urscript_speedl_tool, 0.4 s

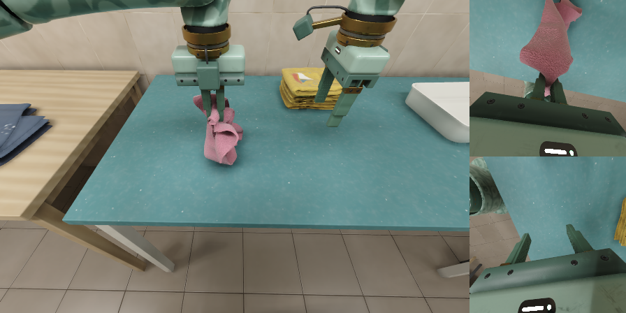R 186 214 318, -1 100 1, 0 -1 100, 71. L -40 225 311, 0 100 0, 100 0 1, 11. Base. Head 0 49. Camera 419, 0 75 66, 100 0 0

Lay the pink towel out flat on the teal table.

speedl(in_tool([0.000, 0.000, 0.000, 0.00, 0.00, 0.00]), a=5) # right
rq_move(90) # right
speedl(in_tool([0.064, 0.001, -0.084, 0.00, 0.00, 0.00]), a=5) # left
rq_move(243) # left
set_base([0.000, 0.000, 0.000])
set_head([0.00, 0.00])
